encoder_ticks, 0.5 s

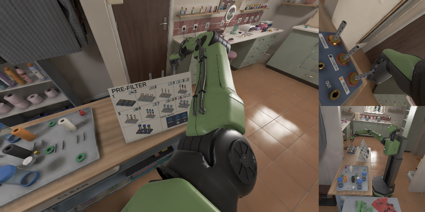R joints -58 119 41 36 110, 515 -708 151, 2 -26 -97, 100 0 2, 2, tips 15 35 124, 16 60 125, 6 45 63, -10 43 56. Torso joints 632. Base. Head -49 48. Camera 102 -59 565, 44 -50 -75, -75 -66 0
1393,3400,2511,2456,3302,2,15,35,124,16,60,125,6,45,63,-10,43,56,632,0,0,2048,1494,2599

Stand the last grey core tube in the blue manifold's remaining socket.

1382,3401,2523,2430,3321,0,16,48,120,18,47,121,6,45,63,-10,43,56,632,0,0,2048,1494,2599
